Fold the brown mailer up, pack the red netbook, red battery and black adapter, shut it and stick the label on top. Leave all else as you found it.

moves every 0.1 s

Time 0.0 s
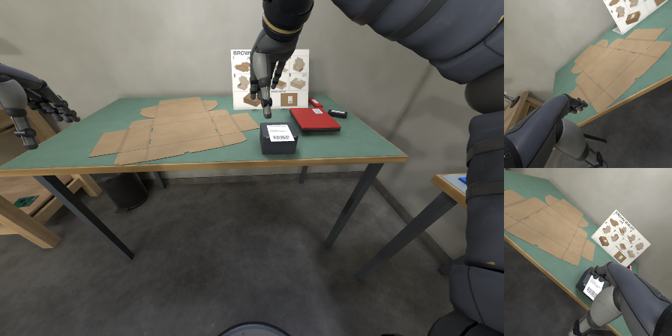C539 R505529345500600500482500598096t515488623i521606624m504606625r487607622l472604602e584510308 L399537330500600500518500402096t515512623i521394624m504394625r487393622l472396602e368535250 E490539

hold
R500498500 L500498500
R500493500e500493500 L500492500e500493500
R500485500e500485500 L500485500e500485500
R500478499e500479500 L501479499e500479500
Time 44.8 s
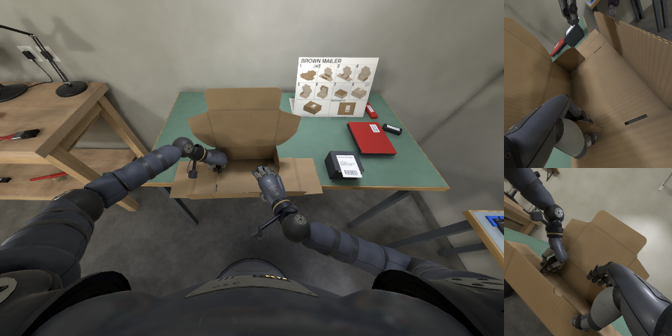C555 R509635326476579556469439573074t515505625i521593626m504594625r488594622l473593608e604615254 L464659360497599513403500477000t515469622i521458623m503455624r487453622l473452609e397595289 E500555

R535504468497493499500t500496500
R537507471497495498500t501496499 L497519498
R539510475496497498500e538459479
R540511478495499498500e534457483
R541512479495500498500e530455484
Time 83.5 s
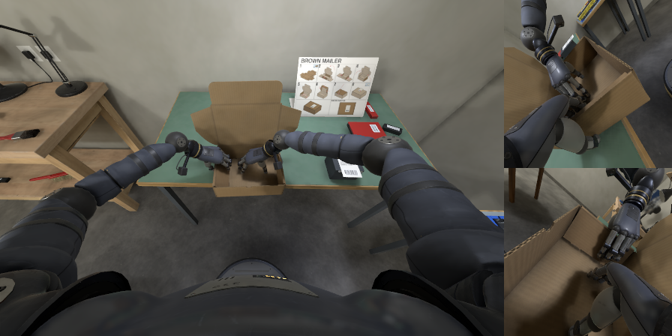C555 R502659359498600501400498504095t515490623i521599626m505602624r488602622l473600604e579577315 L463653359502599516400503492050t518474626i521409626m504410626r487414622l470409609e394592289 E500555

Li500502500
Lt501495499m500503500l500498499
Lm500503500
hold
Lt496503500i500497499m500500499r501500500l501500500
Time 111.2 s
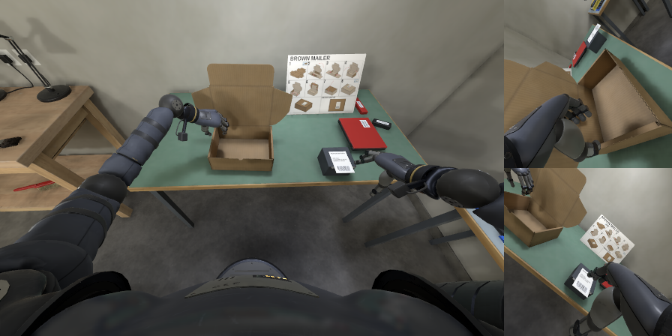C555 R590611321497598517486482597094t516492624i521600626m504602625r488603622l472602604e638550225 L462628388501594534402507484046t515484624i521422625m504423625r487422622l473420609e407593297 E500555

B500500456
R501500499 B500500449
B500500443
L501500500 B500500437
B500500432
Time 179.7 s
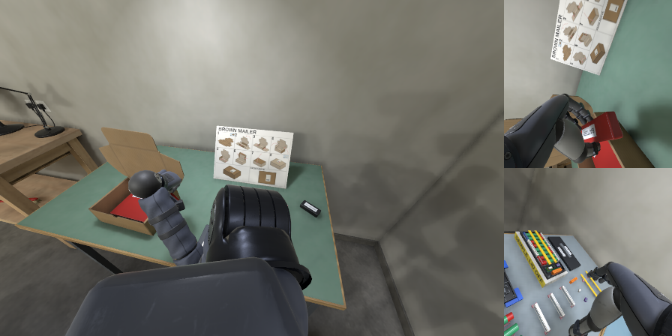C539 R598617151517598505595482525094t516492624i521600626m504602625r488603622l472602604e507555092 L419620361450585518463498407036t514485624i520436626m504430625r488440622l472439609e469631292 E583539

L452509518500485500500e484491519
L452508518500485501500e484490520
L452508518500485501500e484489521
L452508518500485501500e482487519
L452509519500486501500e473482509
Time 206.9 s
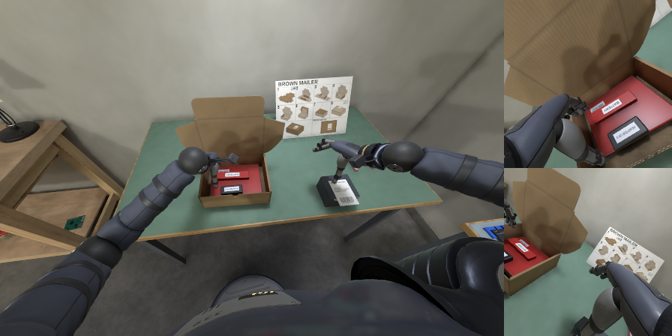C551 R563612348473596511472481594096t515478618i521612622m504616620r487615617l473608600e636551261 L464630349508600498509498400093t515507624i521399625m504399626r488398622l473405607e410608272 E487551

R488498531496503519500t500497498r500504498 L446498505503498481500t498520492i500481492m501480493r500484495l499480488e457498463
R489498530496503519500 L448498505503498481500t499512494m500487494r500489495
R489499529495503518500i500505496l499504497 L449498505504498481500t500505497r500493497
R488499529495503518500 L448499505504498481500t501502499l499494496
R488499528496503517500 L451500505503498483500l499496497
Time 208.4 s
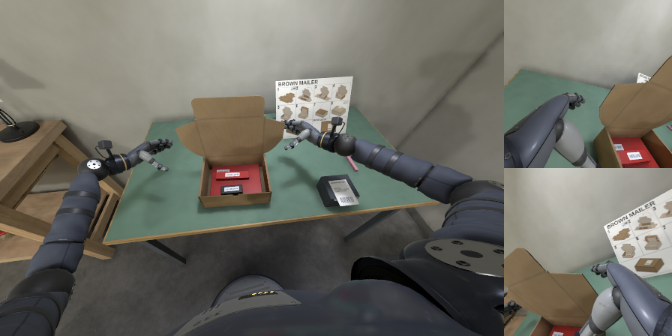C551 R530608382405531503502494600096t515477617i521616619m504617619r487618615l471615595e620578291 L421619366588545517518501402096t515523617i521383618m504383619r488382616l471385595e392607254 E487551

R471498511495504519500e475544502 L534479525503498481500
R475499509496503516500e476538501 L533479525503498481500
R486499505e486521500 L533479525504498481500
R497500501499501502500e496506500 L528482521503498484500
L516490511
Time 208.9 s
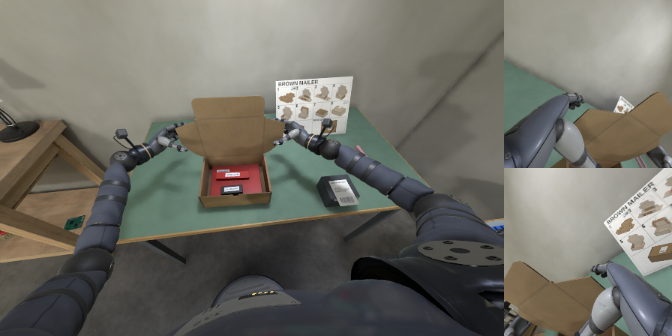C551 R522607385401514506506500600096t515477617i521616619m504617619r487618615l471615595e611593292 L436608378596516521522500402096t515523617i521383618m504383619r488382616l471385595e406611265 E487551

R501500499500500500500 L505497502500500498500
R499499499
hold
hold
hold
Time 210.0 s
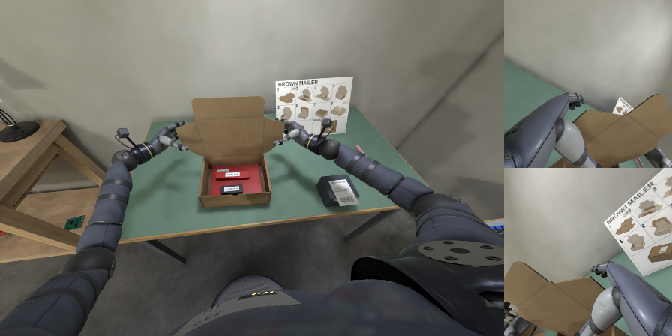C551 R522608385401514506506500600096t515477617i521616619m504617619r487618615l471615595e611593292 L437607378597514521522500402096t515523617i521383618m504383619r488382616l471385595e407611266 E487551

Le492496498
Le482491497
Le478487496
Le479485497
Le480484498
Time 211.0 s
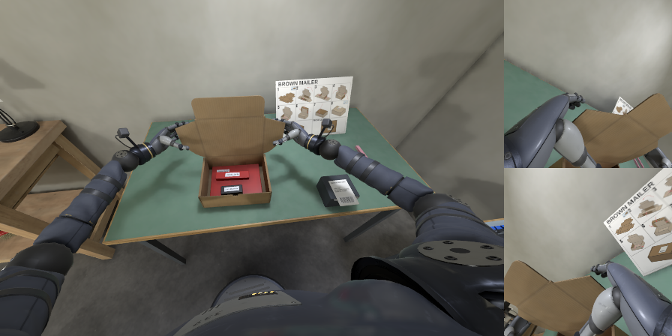C551 R521608385401514506506500600096t515477617i521616619m504617619r487618615l471615595e611593292 L439607378597514522522500402096t515523617i521383618m504383619r488382616l471385595e391598265 E487551

R475499491500500500500 L526500495501498499500
R484500489500502500500 L518500491500497500500
R492500486500504500500 L510500487500496500500
R491500482500506500500 L510500484500495500500
R487500480501508500500e505499495 L513500484500492500500
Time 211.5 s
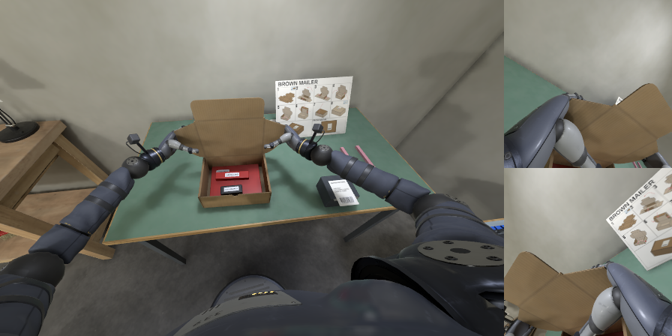C551 R514607380402514512512500599096t515477617i521616619m504617619r487618615l471615594e611593291 L446608374595514529529500404096t515523617i521383618m504383619r488382616l471385594e388599259 E487551

R484501480501509500500 L517500485500490500500
R482501482500512500500 L520500486501488500500
R483502485499515500500 L520502487500486500500e483465511
R483504488499515500500 L518503490500485500500e492474514
R482504490500514500500 L518504494499485501500
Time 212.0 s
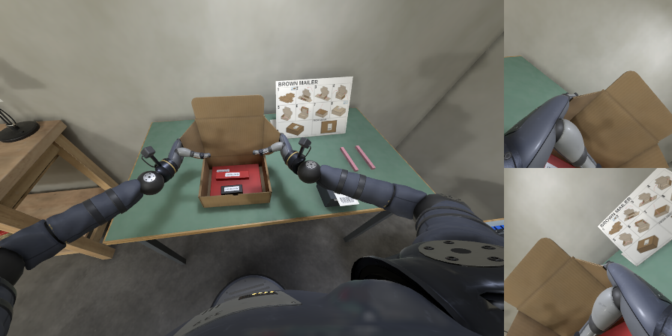C551 R507608372407514535536500593096t515477617i521617619m504617619r487618615l471615594e610594292 L455607368585513551551500414096t515523617i521383618m504383619r488382616l471385594e380586261 E487551

R480501494501514500500i501504497 L520502498500486500500
R478498498501515501500i501503497 L520499502501485500500
R476496502501515501500i501501497e462530505 L521496507502484500500i500501500
R475493504502515500500e457529506 L523493510502485500500
R479492503502510500500i502497499m501495502e466519506 L519492507502490500500i501505502m501504501r500501500
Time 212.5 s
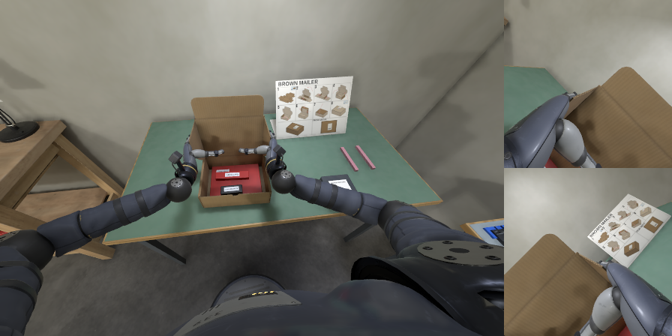C551 R500607373422513562562499578096t515477617i520624613m503623617r487622613l471615594e594607294 L462607370565513575575502434096t515523617i519378615m503379617r487380615l471385594e388590270 E487551

R486494499502503501500i502492502m502492503r501495502e483508504 L514493503m502506502
R491496497i503489504m502490503r502493503 Li503509504m502507502
Ri503488506m502489504r502491504 L510496500i503510505m502508503r501504502
Ri503487507m502489504r502491504 Li503511506m502509503r501505502
Ri503486508m502488504r502490504 Li504512506m502510503
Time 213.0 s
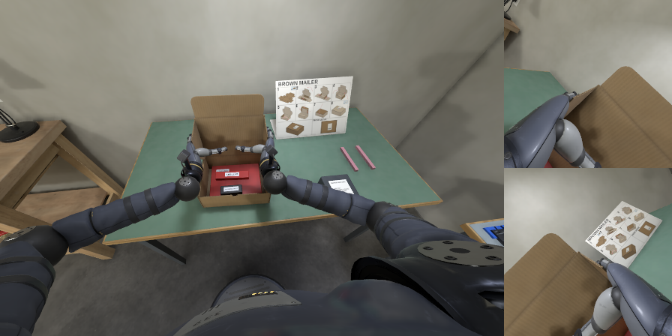C551 R498606374426511566566498575096t515477617i520623612m504621617r487622613l471615594e590609295 L462606371561513578579502438096t515524617i519378614m503378617r487380614l471385594e390591271 E487551

Ri503485508r501490504 Li504513507m502511503r501505502
R491497497i503485508m501488504r501490504 Li504514507r501505502
Ri503484508r501490504 Li503515507m502512504r501505502
Ri503484508m501488503 Li503515507r501505502
Ri503483508r501491504 Li503516507m502512504
R490500491504496500500i502483508r501491504 L513499494505505500500i503516507r501505502
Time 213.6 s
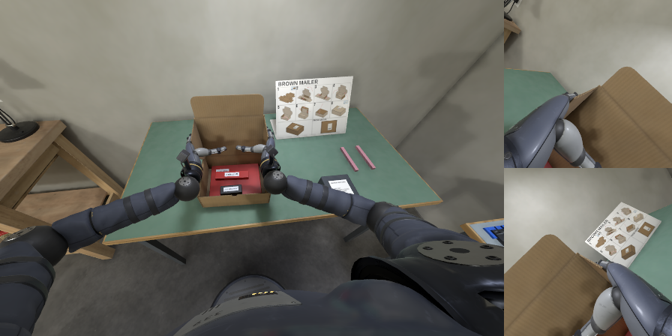C551 R499606374426511567567498574096t515477617i521620616m504618619r487618615l471615594e590609295 L462606371560512579579502439096t515523617i521380616m504381618r488382615l471385594e390591271 E487551

R490503484508497500500i502482508 L513502488509506500500i503516507m501512504
R489506479510497500500 L514505484511506501500i503517507r501504502
R489508479510496501500i502482507 L514506483511505501500m501512503r500504502
R490509480510495501500i502481507 L515507482511505501500
R490510481510495500500 L516508483511506501500i502517507r500503502
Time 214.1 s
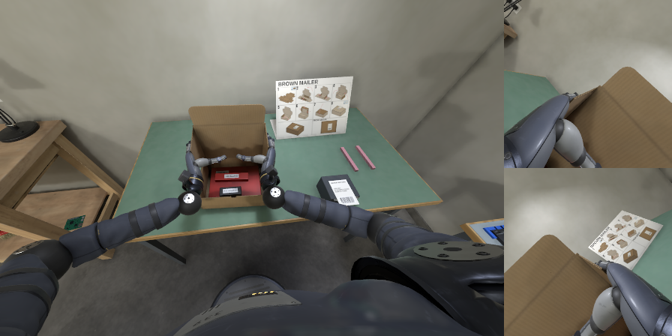C551 R500609367427501569568488572096t515477617i521619617m504616619r488617616l471615594e591614288 L462609364560501580579512440096t515523617i522381617m505382619r488383615l471385594e391598265 E487551

R490512481511496500500 L516510484511506501500i502518507
R490515481511496500500i501482507m500493502 L516513484511505502500e509511498
R491516483510494500500i500481507r500494502 L514514485511507503500m500513503
R493517485509492498500m499494502 L513515488510509503500i500519507m499513503r499503502
R496517488508488496500m498494502r499494502 L509514491508513506500r498503501
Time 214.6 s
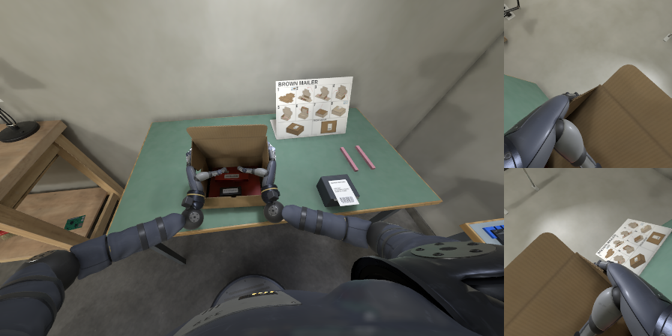C551 R501615359426485565566471569096t515477617i524617617m506615620r489617615l471615594e591616284 L462615356563485576577528442096t515523617i524381617m506382619r489382616l471385594e394603262 E487551

R500516491507484493500i498481507 L506514493507517508500i498520506m498513503
R502516493506482492500m498496501r498495502 L503514495506519510500
R503518493506482491500i497481507m498497501 L502516493504519510500i498520506m497513503
R504517494506483491500i496481506m498498500r498497502 L499513491502517509500i497520506
R504514496505485491500m498500500 L497509491499515508500m497509501
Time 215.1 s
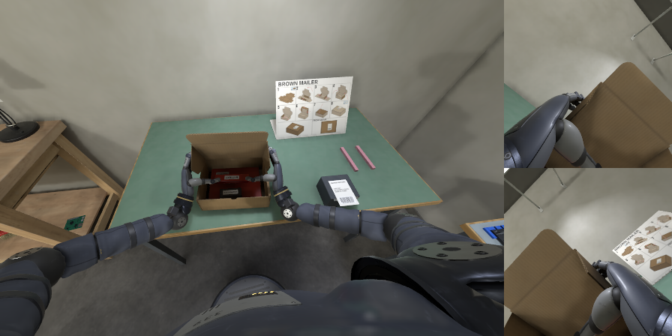C551 R504620356410487542542452577096t515477617i525618617m504612620r488614617l471615594e600608288 L459620352581487557555546431096t515523617i524383617m505386620r487385616l471385594e388597263 E487551

R504513499504486490500i494480507r499500500 L494506493497513506500i496519506r500498499
R505512501504486490500i494481506m500504499r500503499 L491504495496512505500i495518506m498506501e487481501
R506510502504487490500i494482506m501504499r500505498 L489503495495510505500i495516505m498503501e487480501
R506509502504488490500m501504499r501504498 L487501495495509505500i496512504m499500500
R504508501503492493500i496487504m501502499 L490501496496507503500i496509503m499497500r501499500
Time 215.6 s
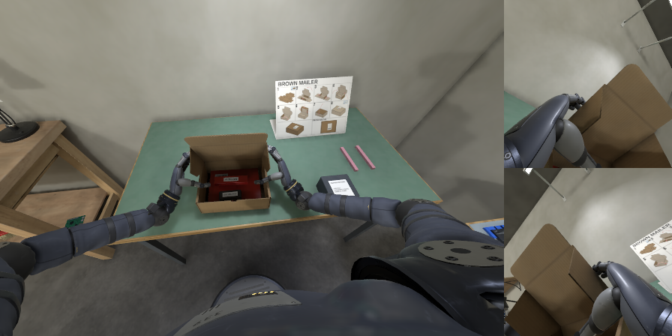C551 R507623356402498522519440578096t515477617i521611620m503616620r487616616l471615594e605599293 L454620349591496542539548421096t515523617i521392621m503392621r487383615l471385594e381587262 E487551

Ri497490503 Li497505502m501494499
Ri497492502 Li498503501m501493499
R499504497499499499500i498494502 Li499501500m502494498
Ri498495502 Li499500500m501497499
Rt500501501i500498501m500498502r500498502l500497502 L498501500t500499501i500499500m500502502r500503502l500503502
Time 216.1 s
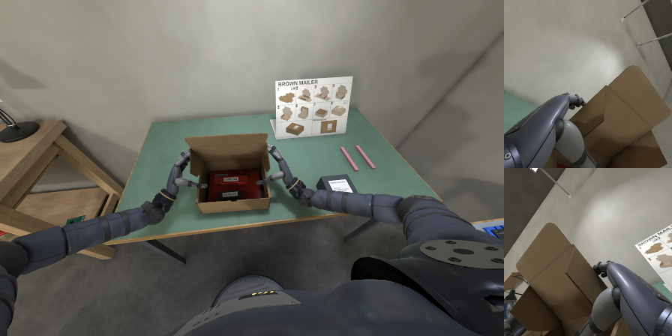C551 R508624356401502517512437577096t515477617i519611620m504617619r488618615l471615594e605598294 L453620348593499538534547418096t515523617i519391621m504383619r488382615l471385594e380586262 E487551

R499504499t500510505i501502499m500489506r500489507l500490508 L484495500497499499500t500495503i501496499m500505503r500506504l500505504
Rt500512506i501503499m500488506r500488506l500489508 L466488500493498498500i502496498m500505503l500505504
Ri501503499m500488504r500486504l501490507 L461480503491497498500t500497500i501500500m500502501
Rt500510503m500489501r500487501l501491505 L468473507491497498500t500493502i501505503m500503501
Rt500510502m500502500l500493504 L481465511493497498500t500499500i500500501m501500500e486474490
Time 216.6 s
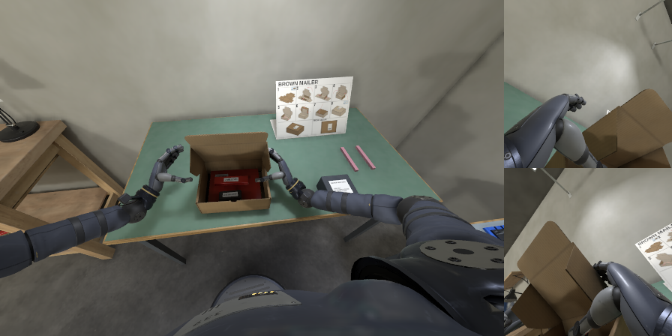C551 R508625356401502517512438577096t515490623i521617618m504605624r488603621l472601604e605598294 L439613350591501541538536415096t515517620i521389621m504388622r488388619l472391599e373577255 E487551

Rr500501500l500492504 L491460514494496499500t500494502i500499499m500502500
Rt500503500l500492503 L497457515495496499500t500487504i500503500m500504501
Rt500502500l500499500 L497455515495496498500t500502499i500501500m500499500
Rt500506500l500501500 L497455515495496498500t501500500i500503502m500500501
Rt500504501i500496502m500498501r500502500l500510495 L498457515495497499500t500496500i500505502m500501500e496482499
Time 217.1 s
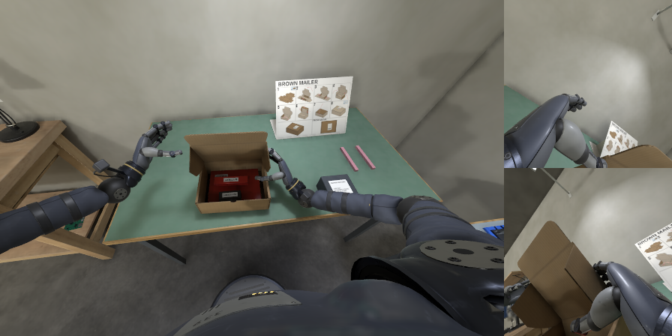C551 R508625356401502516512438577096t515499625i521617618m504609625r488605621l472595607e605598294 L435590358588503547545525415096t515512621i521391622m504390623r488388619l472391599e368567252 E487551

Rt500511501i500492503m500495501 L511468512496498499500t500492502i500506502e500487507
Rt500518501i500488505m500493501 L529482508497498499500t500507499i500496499m500498500e505494516
Rt500519500i500488505m500493501r500499501 L543494505497499500500t500511498m500497500
Rt501515499i500487505m500492501r500495501l500501499 L547498504498500500500
Rt501519495i500480508m500483500r500496501 L532500502498500500500
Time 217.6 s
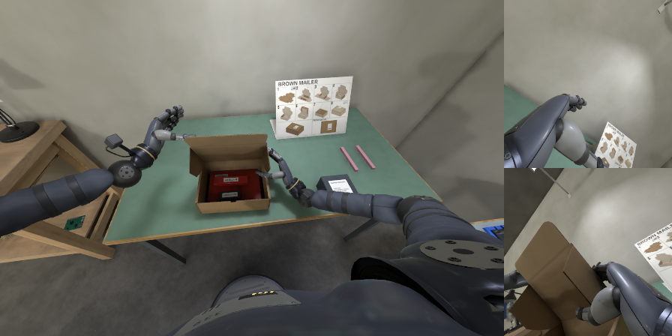C551 R508625356401502517512438577070t516521626i521610621m504602626r488605622l472604602e605598294 L451580362587505549547520414096t515516621i521389622m504389623r488388619l472391599e371564260 E487551

Rt499485499i500484505r500493500l500497502 L512501500t500502499
Rt498478499i500474503m500484499r500486500l500486507
Rt498477499i500470502m500484498
Rt498500500i499481501m500496499r500500499l500497501
Rt500521499i499507500r500505500l500503499
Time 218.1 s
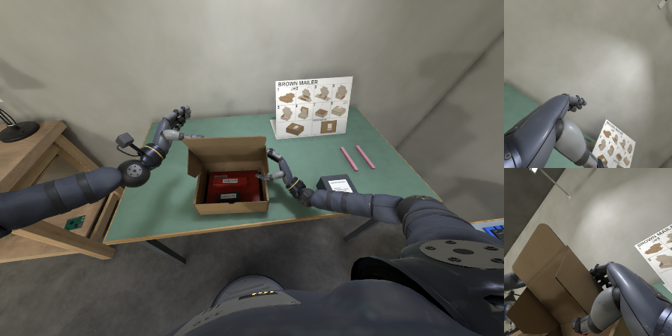C551 R508624356401501517513437577074t515502624i522593625m504590625r488591622l472592608e605598294 L454581363587505549547519414096t515517620i521389622m504389623r488388619l472391599e373563263 E487551

Rt501531498i499503503 L500500501
Rt502530496i498491504m500493500r500501500 L500500501
Rt501521496i498483504m500492500 L499500501
hold
Rt500515498i500487504
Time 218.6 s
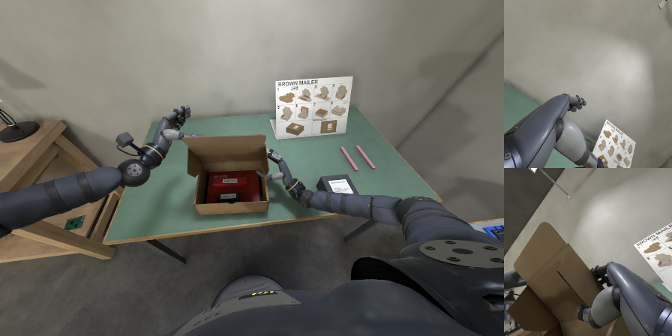C551 R508625356402501518513438577063t516523623i521606624m504597625r488596622l472596607e605599294 L454581363587506549547519414096t516517621i521389622m504389623r488388619l472391599e373563263 E487551

Rt500512498
R499501500499500499500t500510499i500489504m500493500 L500498499
R497501500500504501500t500508499i500489503m499494500 L499494496500501500500
R496502499500507503500t500507499i500490503e494508497 L499492492500502501500
R495502498501507503500t500505500i500492503m499495500 L499494490t499501499
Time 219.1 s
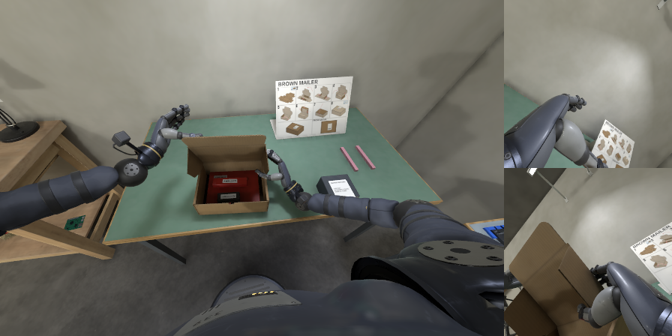C551 R507625356403499523519438576062t515524623i522606624m504596625r488596622l472596607e603601292 L454579362587506548547519414096t515517621i521389622m504389623r488388619l472391599e371562261 E487551

R496503497502506502500t500503500i499493502m500496500 L499499489
R497505496502504502500t500500501i499494502m500498500 L500503488
R497505495502501501500t500498501i499495502m500499500 L500505488
Rt500496501i500497501m500500499
R499503497t500481501i499495502m500491500r500492500l500494502 Lt499504499
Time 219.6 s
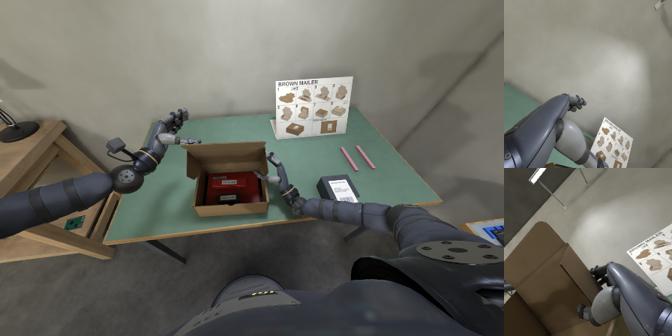C551 R506626355405494530527436572063t515524624i522607624m504597625r488595622l472596607e601605291 L454579356588506548546519413096t516515621i521389622m504389623r488388619l472391599e370562258 E487551

R500503498500500500500i499478501m500489500
Ri499475500m500487500l500495502
Ri499478498m500488499r500495500
Ri499483498m500491499 Lt497503499
R499504496i498485499r499500500
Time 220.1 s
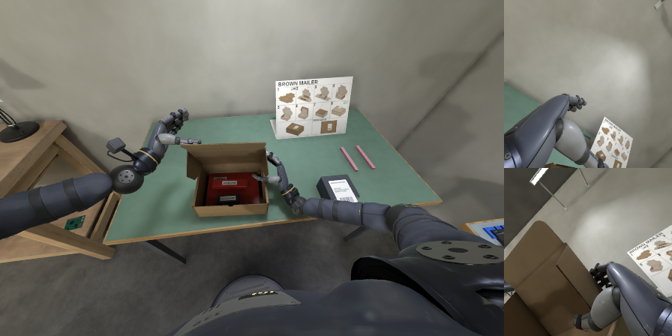C551 R506626356405493530527435571068t515507625i522592623m504588625r488587622l472590609e601605292 L454579356588506548546519413096t516518621i521389622m504389623r488388619l472391599e370562258 E487551

Ri498485500m499493500r500501500 L500500499t497502499
R499503497t500492500i498491502m499502501r500509500l500507497 L491501501t497507495i500494496m500494496r500494496l500494495
R500501500500500500500t500484499i498500505m499513501r500515500l500511495 L471503507t498509494
R500497500497501501500t501478496i498512501m500521499r500522497l500516492 L453504510501501499500t495509493e493504481
R498493496492502503500t498480493i498522494m501522495r500519495l500517490 L446505510t496506495l500499499
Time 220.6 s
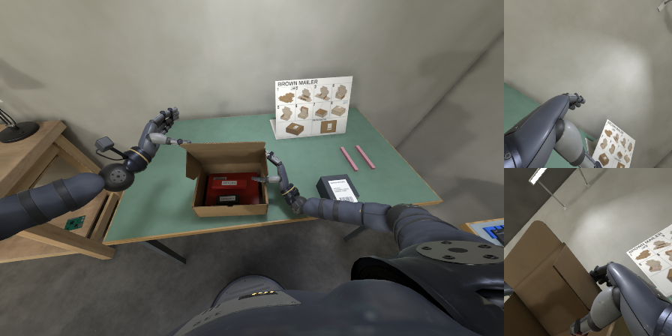C551 R506626356405494531528437572091t515491624i520595627m503599626r487603621l473599605e601604291 L443580359588506547545519413096t515524616i521384618m504383619r488383616l471386595e368563253 E487551

R497490492488503503500t498486494i499520492m501516494r500513495 L456512501t499504496
R498490491486504503500t500492496i501515493m500511495r500508496 L479526486501500500500t503501500
R499491491485504504500i502508495m500506497l499504497 L498537475t505498502
R498491492485504504500i502505497l499504497 L505541470t503499502
R498490493486504503500t500500499i501501499 L504541470501500500500
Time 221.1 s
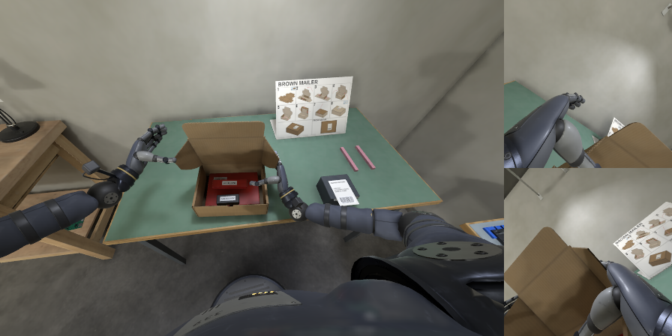C551 R506621352407496537535457583096t514477618i520618617m504617619r487618616l473610598e606604286 L433593353588505547545520413096t516525615i521383618m504383619r488382615l472386595e366568245 E487551

R497490493486504503500t499500500i501499501l499504497 L503542470t499498501e501512493
R495490494488505503500t501500500i501498502 L511536477501497499500e504515499
R491490497492509503500i501498502 L525522492500491498500e509522508
R488491500495512503500i501497502 L538511506499486496500e515529519
R486491501496512503500e477520502 L543506513498483496500e522532528
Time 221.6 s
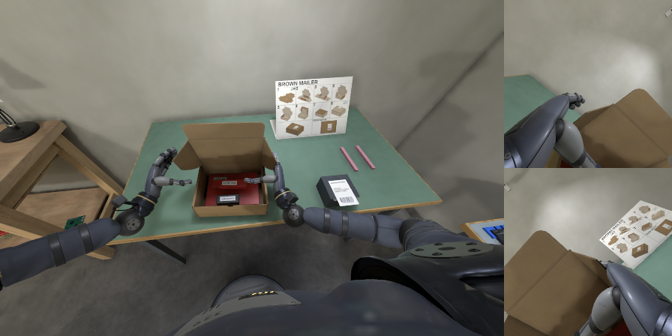C551 R503616350414499551550478584096t515477617i521619617m503619618r487618615l472614595e604607283 L443610344582502557556519419096t515523617i521383618m504383619r488382615l472386595e370578247 E487551

R485490501497512503500i500496502m501498501e475518502 L540504514498483497500
R487491501498512502500i500496501m501498501 L534502512498484497500
R489492502498511502500 L529500509499486497500
R490493502498509502500 L526499508500486498500
R491493502499508502500 L522499506500490498500i500503501
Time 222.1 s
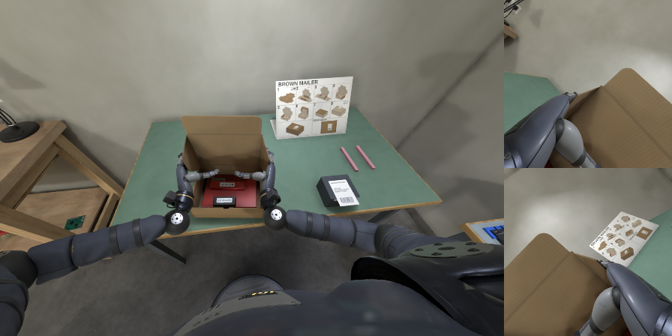C551 R498613352426499568567486573096t516477617i520619616m504619618r487618615l472614595e592616282 L459611351562499579578513439096t515523617i521378615m504379617r488381615l472386595e384594261 E487551

R491492503499508501500i502495503m501496501 L515499503500496499500i500506503m500505502
R491493502500507501500i503493503 Li500509504m500508502
R493494501m501495501 Li500511505m500509503r499503501
Ri503492504r501498500 Li500512506m500510503
Ri503491505m501494502 Li500513506m500511504r499503501
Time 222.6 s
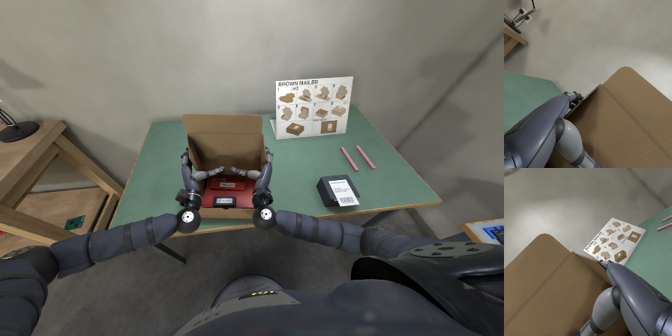C551 R497611353434499575575489565096t516477617i520620616m504620618r487619615l472614595e585620281 L461611352557499582582512444096t515523617i521378614m504378617r488381615l472386595e388596263 E487551

Rm501493502 Li500513506m500511504
Ri504490505r501498501 Li500514506m499512504r500503501
Rm502493502 Li499515507r500502501
Ri503489504 Lm499512504r500501500
R495496500501498499500 Li499515507m500512504r500499500
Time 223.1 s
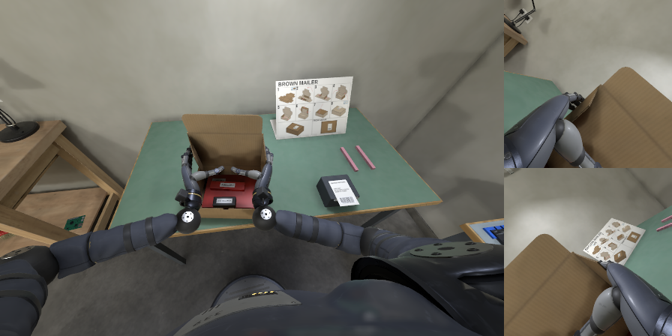C551 R497611353434499575575489565096t515477617i521619617m503619618r488618615l472614595e585620281 L460611352556499583582512444096t515523617i521381616m504381618r487384616l472386595e388596263 E487551

Ri503489505m502493503 Li500515506
Li500515506m500512503
Ri503489505m502493502 Li500515505
hold
Ri503488505 Li499515505
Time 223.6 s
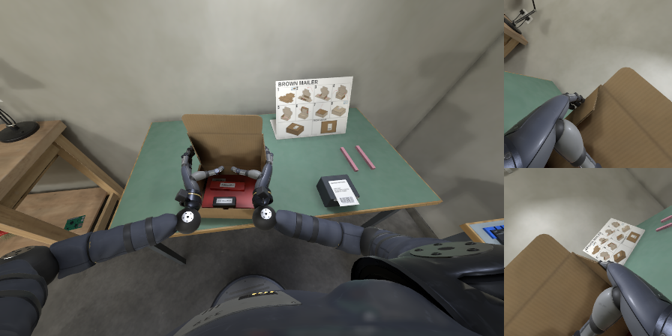C551 R497611353435499576575490565096t516477617i521618617m504618619r488618615l472614595e585620281 L460611352556499583582512444096t515523617i521383617m504383619r487383615l472386595e388596263 E487551

Rm501493502r500499501
hold
Rm501493502
hold
Ri502488505
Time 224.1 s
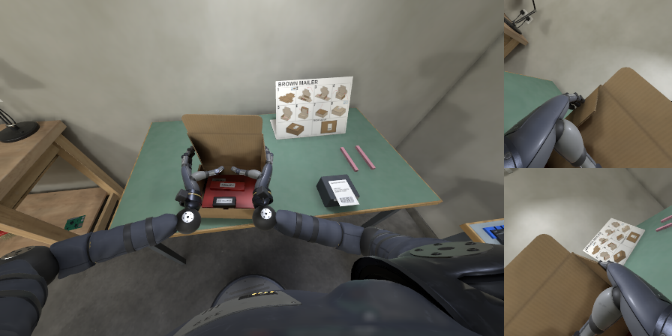C551 R497611353435499576575490565096t516477617i521618617m504618619r488617615l472614595e585620281 L460611352556499583582512444096t515523617i521384618m504383619r487383615l472386595e388596263 E487551

hold
hold
Ri502487505
hold
R497497499 L504499500i500513505
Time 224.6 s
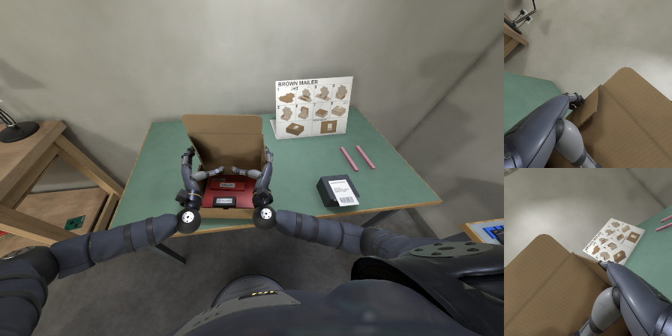C551 R497611353435499576575490565096t516477617i521617617m504617619r488617616l472614595e585620282 L460611352556499583582512444096t515523617i521384618m504383619r487383615l472386595e388597263 E487551

R504499498501499499500m501493502 L495500500500502500500
R509498500499499500500 L489498503498502500500
R509494503494498500500m501496501r500501499 L488494507493506500500i499509503m500504501
R508490506490498499500i501495502m500501500 L490491511489509500500i499505501m500499500
R506487509487498498500i500499500m499505498e509490513 L491489513487511500500i499501500m500494499e480467501
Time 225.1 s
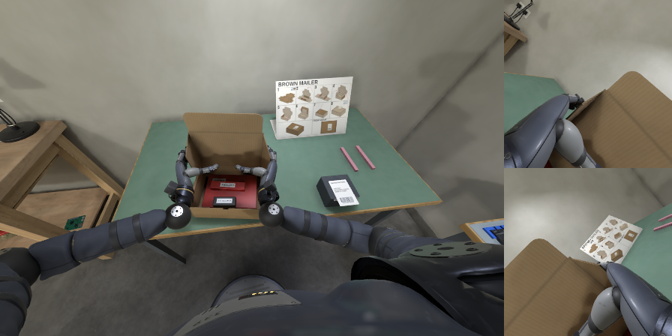C551 R501610354433504574574494567096t515477618i523608621m505611621r488617615l472614595e590618282 L456610354559505581580508441096t515523617i521393621m504392621r487383615l472386595e383591261 E487551

R505487510486497499500i500502499m499506498 L492488514486511500500i500498500m500492498
R505487510486497499500t499500499i499504498 L491488515485511500500i500497499m500493498
R504489508488498499500i499508497 L492489512487509500500i500494498
Ri499507497 L494493506493505500500i500493497
Ri499505498
